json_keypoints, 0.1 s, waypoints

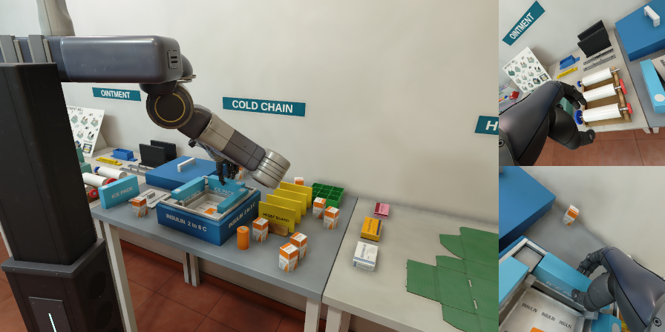R 468 -250 111, 2 0 -100, 93 -38 1, 27, tips 15 27 124, 23 69 125, 5 69 125, -10 43 56, -22 42 51. L 383 389 252, 0 0 -100, -100 0 0, 48, tips 15 -15 124, 23 -78 125, 6 -78 125, -10 -40 66, -21 -39 60. Base. Camera -575 -487 589, 92 13 -36, 13 -99 0
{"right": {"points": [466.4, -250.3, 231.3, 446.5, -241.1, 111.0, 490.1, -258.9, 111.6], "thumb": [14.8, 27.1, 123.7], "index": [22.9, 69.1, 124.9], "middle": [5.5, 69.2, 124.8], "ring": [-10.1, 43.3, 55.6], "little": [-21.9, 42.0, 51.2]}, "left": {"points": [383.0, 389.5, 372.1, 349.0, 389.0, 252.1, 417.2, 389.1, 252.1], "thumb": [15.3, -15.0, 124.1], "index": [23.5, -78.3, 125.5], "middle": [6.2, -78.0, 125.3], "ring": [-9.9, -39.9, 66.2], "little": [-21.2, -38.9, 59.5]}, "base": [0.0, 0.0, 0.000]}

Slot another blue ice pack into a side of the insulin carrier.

{"right": {"points": [466.0, -250.2, 231.2, 453.3, -243.8, 111.0, 483.1, -256.0, 111.5], "thumb": [16.5, 53.6, 114.1], "index": [22.2, 55.2, 120.3], "middle": [5.4, 55.9, 120.0], "ring": [-10.2, 43.6, 55.4], "little": [-21.4, 41.5, 51.6]}, "left": {"points": [382.5, 389.7, 372.1, 348.5, 389.2, 252.0, 416.9, 389.5, 252.1], "thumb": [15.2, -14.4, 124.3], "index": [23.4, -78.5, 125.5], "middle": [7.0, -78.3, 125.4], "ring": [-9.9, -39.9, 66.7], "little": [-20.5, -38.9, 59.5]}, "base": [0.4, -0.4, 0.000]}
